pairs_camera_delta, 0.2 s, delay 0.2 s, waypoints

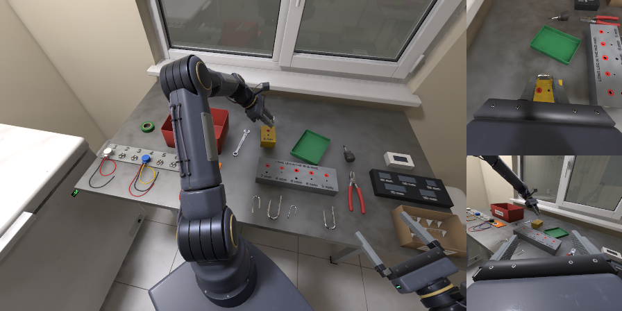R 358 172 483, -31 -70 64, 92 -39 2, 110. L 157 -147 849, 70 47 53, -15 83 -54, 33. Camera 695, 0 -61 -79

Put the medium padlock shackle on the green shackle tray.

R: position x=+0 y=+1 z=+0 rotation rx=+0.1 ry=+0.0 rz=+0.0 | L: position x=+30 y=+5 z=-10 rotation rx=+13.0 ry=-4.4 rz=+12.3 grip=-33
